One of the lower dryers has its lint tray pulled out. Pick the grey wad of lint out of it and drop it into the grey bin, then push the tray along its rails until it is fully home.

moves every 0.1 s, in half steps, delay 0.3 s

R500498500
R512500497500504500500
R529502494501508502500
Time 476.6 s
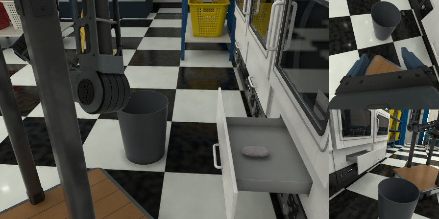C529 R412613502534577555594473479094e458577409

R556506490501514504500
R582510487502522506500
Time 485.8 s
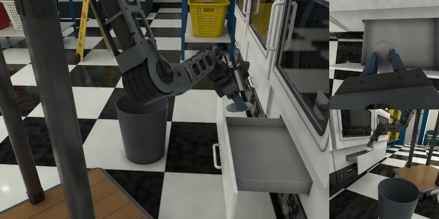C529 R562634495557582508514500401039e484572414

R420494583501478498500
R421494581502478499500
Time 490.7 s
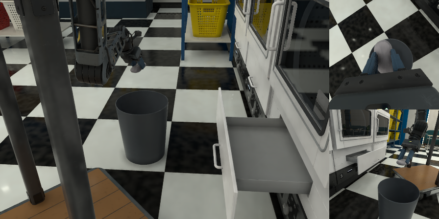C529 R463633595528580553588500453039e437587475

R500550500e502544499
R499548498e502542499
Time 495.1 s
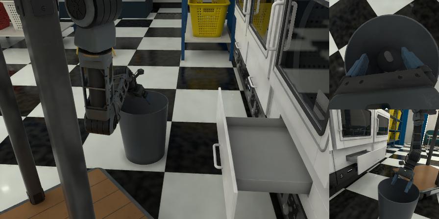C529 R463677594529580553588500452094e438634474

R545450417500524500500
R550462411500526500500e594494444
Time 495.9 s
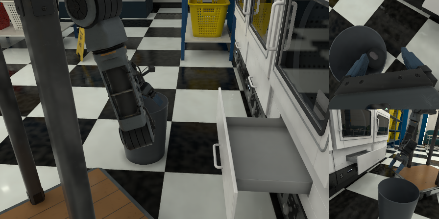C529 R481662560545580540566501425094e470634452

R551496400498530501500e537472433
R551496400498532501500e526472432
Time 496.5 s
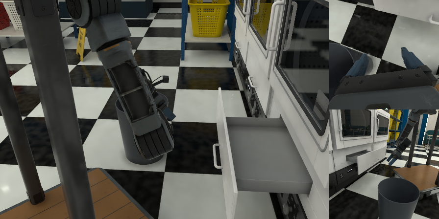C529 R498661528555580523537501407094e485625430

R549496401498530501500
R554496404498528501500e496466435
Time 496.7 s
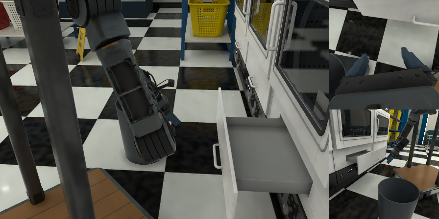C529 R503661517557581516527501404094e486622422

R560494410499526498500e495464439
R570494418499524498500e492468448
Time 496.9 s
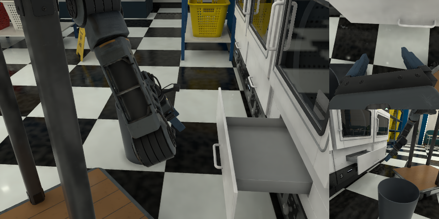C529 R509661507558581510516501401094e485618414

R577496426499522498500e492472457
R581496442499516496500
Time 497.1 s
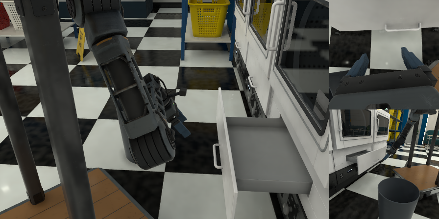C529 R515661497559581504506500400094e485615406

R580496461499510496500
R564496476
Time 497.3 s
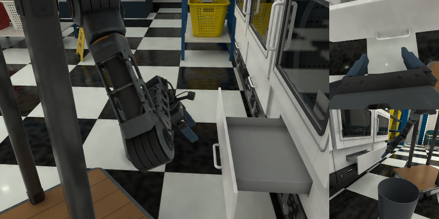C529 R523660488560580499497500400094e484611400

R540496489499502498500
R520496496
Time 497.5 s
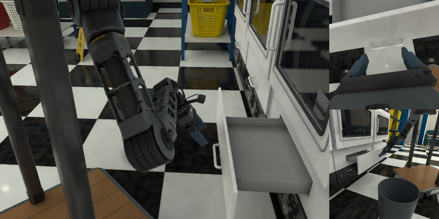C529 R531660482560580495492500400094e483608397

hold
hold
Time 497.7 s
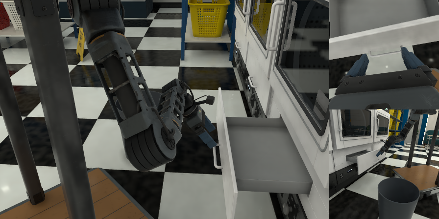C529 R538660480561579494491500400094e484607396

hold
R510496499
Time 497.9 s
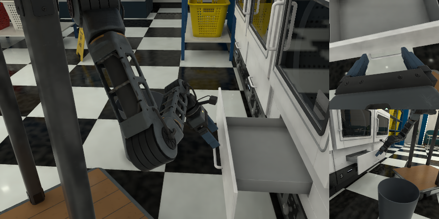C529 R539660480561579494490500400094e485607396

R522498498499500498500
R528498496
R530496498501500498500
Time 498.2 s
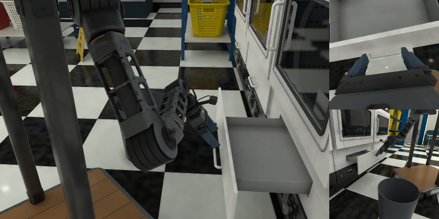C529 R539660480561579494490500400094e485607396

R540496495501500496500
R550496494500500494500
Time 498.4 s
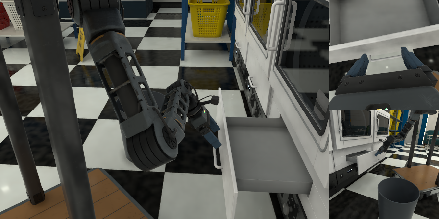C529 R542660480561579494490500400094e486607396

R564496492500500494500
R578496490500500492500
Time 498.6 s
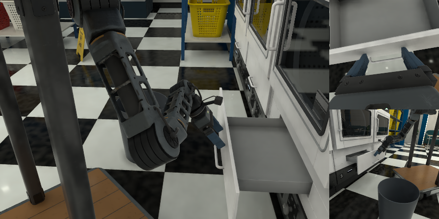C529 R545660480562578494490500400094e487607397

R587496490499500490500
R588498489499502490500
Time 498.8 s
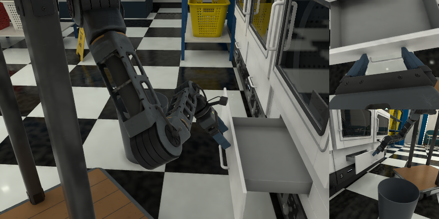C529 R550660479563577494491500400094e488606397

R589498491499502490500
R589498491499500490500
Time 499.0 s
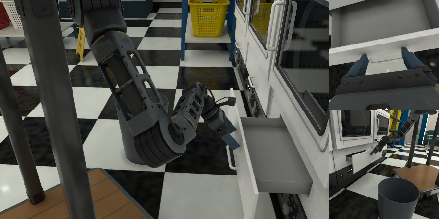C529 R559660478565576494491500400094e491605398

R587496490499500490500
R587496490499500490500
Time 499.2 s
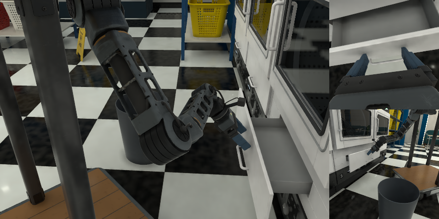C529 R568661477568573493491500400094e494604399

R583496491499500490500
R574496491500500492500
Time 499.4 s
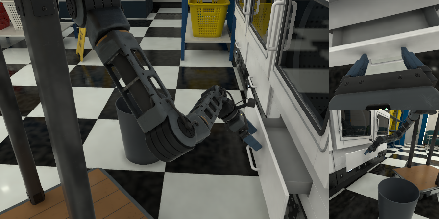C529 R578661477570571493491500400094e498603401

R558496492500500494500
R542496494500500494500
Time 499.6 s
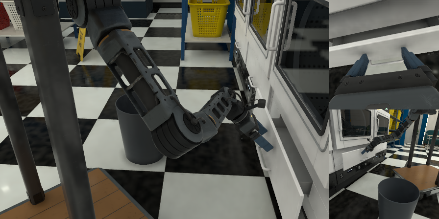C529 R588661476573568493491500400094e501602403

R524496497
R514496498
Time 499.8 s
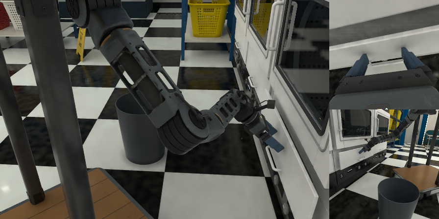C529 R596661475574566493491500400094e505601405

R508496500
R508496500
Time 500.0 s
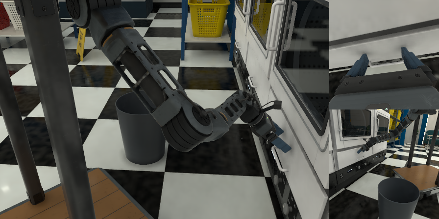C529 R601661474576565493491500400094e507600407

R508496498
R512496497
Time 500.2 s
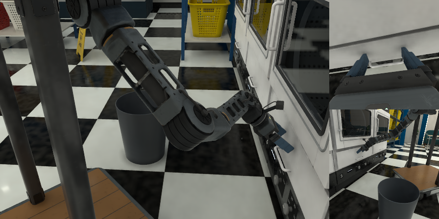C529 R603661474576564493491500400094e508600407

hold
hold
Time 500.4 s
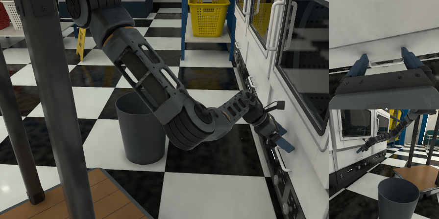C529 R603661474576565493491500400094e508600407

R494496500
R470494502
R433488506501500504500
R409478509501500512500
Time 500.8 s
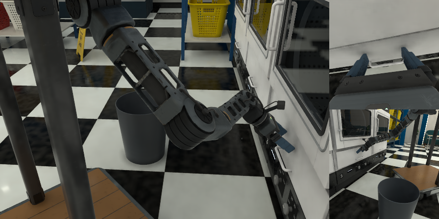C529 R603661474576565493491500400094e508600407

R399470510501500518500
R405466510502500520500
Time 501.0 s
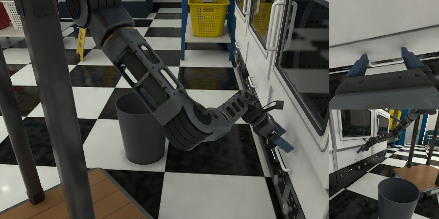C529 R601661474576564493491500400094e507600406

R425470507501502518500
R449480504501502512500
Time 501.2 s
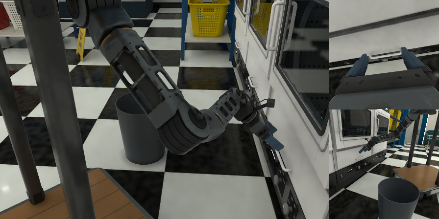C529 R591659475574567493491500400094e503601403

R474488503500500506500
hold
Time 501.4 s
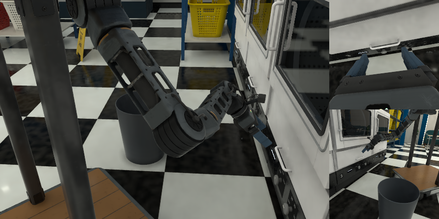C529 R581655476569573494491500400094e501600400

hold
hold
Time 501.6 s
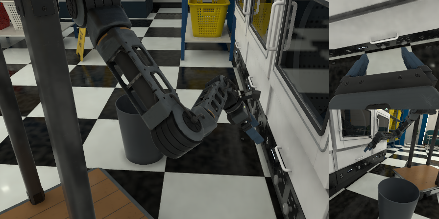C529 R575653477565576494490500400094e500600399

hold
hold
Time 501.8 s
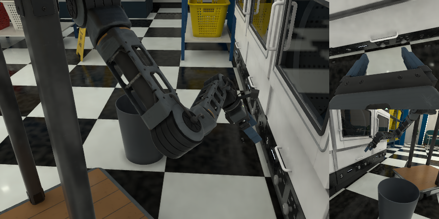C529 R574653477564576494490500400094e500599399

hold
hold
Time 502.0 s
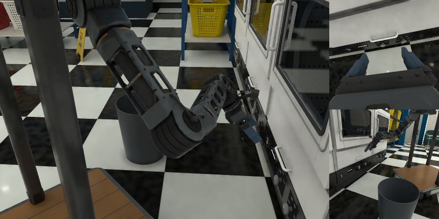C529 R574653477564576493490500400094e500599399

hold
hold
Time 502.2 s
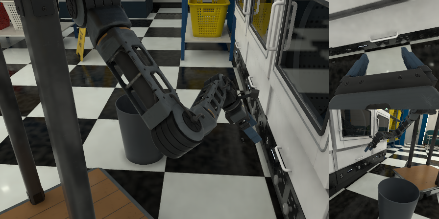C529 R574653477564576493490500400094e500599399

hold
hold
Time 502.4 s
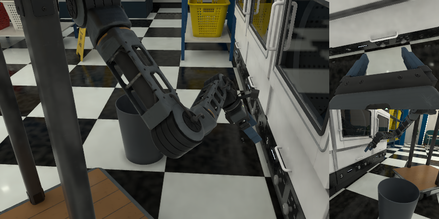C529 R574653477564576493490500400094e500599399

hold
hold
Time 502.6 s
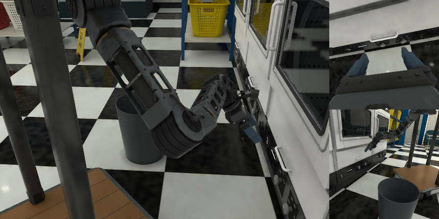C529 R574653477564576493490500400094e500599399

done
